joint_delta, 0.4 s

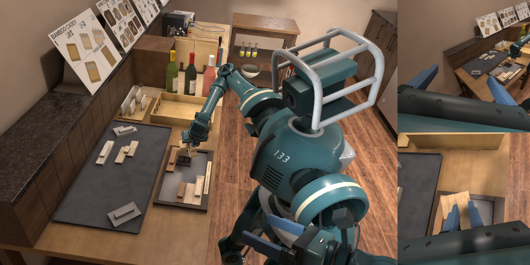R joints 65 88 -97 138 -134 97 147, 249 -436 103, -1 -54 -84, -100 1 1, 22. L joints 33 47 49 133 -65 101 -18, 288 292 496, 63 -74 -24, -75 -50 -43, 110. Torso joints 481. Base. Camera 521 579 982, -23 -76 -61, -97 23 8

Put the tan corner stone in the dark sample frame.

R472451501468580532695478 B500500500
